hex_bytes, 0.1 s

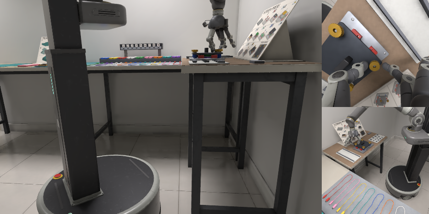R 323 -4 1291, 0 100 0, 79 0 61, 38, tips 0 -32 176, 30 123 159, 0 29 178, -30 125 157. Base. Camera 909, -1 26 97, 100 2 0

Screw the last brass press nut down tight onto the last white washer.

8008027F1800800800CA38008307FA8007F180F8007B9805800800800800800800
